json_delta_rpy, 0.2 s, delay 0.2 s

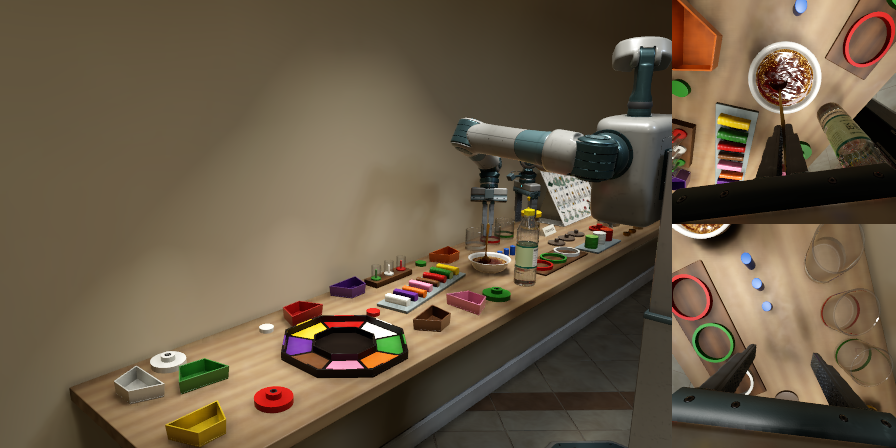R 597 -416 122, 0 0 -100, 86 -51 0, 94. L 550 -51 156, -19 28 -94, -84 -55 0, 6. Base. Camera -574 1843 764, 69 -68 -26, -71 -71 -1

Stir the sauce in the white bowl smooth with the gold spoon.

{"left": {"position": {"x": -14.2, "y": -11.4, "z": 0.0}, "rotation": {"roll": 0.1, "pitch": 0.3, "yaw": 0.0}, "grip": 0.00}}
